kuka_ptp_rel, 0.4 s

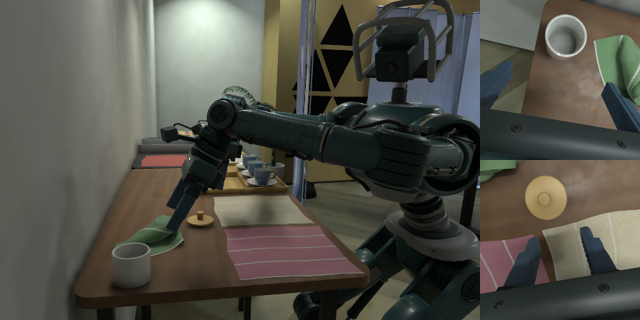R joints 94 21 -81 88 -96 96 -113, 510 -54 914, 18 0 -98, 0 -100 0, 49. L joints 99 41 -89 82 -104 76 -136, 631 233 936, 49 1 -87, 1 -100 0, 110. Torso joints 263. Base. Camera 628 919 1185, -17 -96 -21, -98 17 2

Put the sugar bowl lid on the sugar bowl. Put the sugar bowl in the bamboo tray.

R: PTP_REL {A1 -0.02, A2 -0.02, A3 -0.01, A4 -0.07, A5 -0.01, A6 -0.01, A7 -0.05}
L: PTP_REL {A1 -0.02, A2 -0.04, A3 -0.01, A4 -0.08, A5 0.01, A6 -0.02, A7 -0.04}
SET_base({forward 5.2, left 12.4, turn_left 0.00})
